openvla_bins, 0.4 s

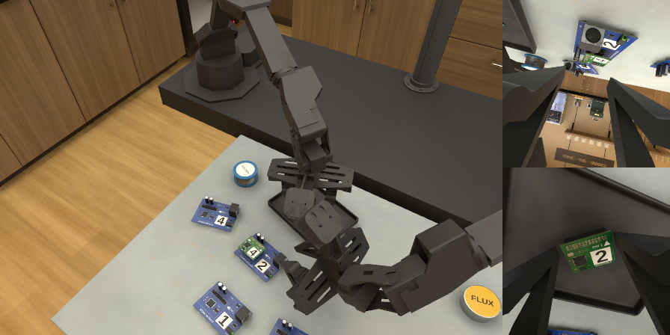R 118 73 766, 13 65 75, 95 13 -28, 47. L 67 147 642, -54 -1 84, -72 53 -45, 36. Camera 640, -4 -68 -73

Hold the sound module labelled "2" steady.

108 119 95 115 142 156 180 123 128 140 127 129 129 139
